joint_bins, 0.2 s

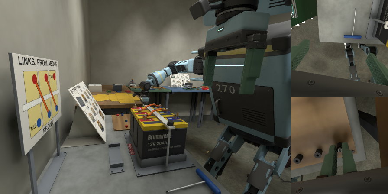R joints 113 104 -116 106 82 -61 17, 276 -595 29, -1 -1 -100, -23 -97 1, 11. L joints 139 40 -93 105 109 -96 46, 470 176 334, -1 0 -100, -34 -94 0, 110. Torso joints 395. Base. Camera 751 364 352, -44 -88 -19, -90 44 5

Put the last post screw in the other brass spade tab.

128 128 128 128 128 128 128 1 128 128 128 128 128 128 128 254 128 128 128 128
